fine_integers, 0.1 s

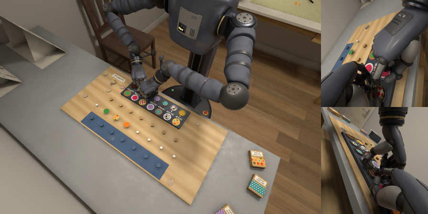R 391 -59 825, 21 29 -93, 55 75 36, 0, tips 33 78 94, 29 113 120, 5 41 64, -10 37 58, -22 37 55. L 415 0 844, 0 0 -100, -79 61 0, 20, tips 17 -22 106, 17 -72 108, 6 -43 74, -10 -41 65, -21 -39 59. Base. Camera 785 421 1582, -41 -36 -84, -67 74 1
39120,-5908,82458,9301,28343,5326,0,3265,7787,9420,2935,11283,11987,525,4054,6395,-960,3744,5848,-2199,3718,5476,41491,43,84425,-13872,28174,53,2001,1677,-2249,10632,1676,-7160,10762,621,-4339,7411,-965,-4063,6548,-2100,-3919,5926,0,0,0

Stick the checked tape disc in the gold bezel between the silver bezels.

39196,-6063,82035,9369,28397,5030,0,3257,7781,9418,2810,10256,12407,520,4047,6464,-948,3747,5904,-2133,3673,5537,41482,68,84442,-13880,28180,80,2019,1690,-2238,10620,1652,-7124,10751,624,-4347,7363,-967,-4061,6552,-2157,-3928,5879,0,0,-1
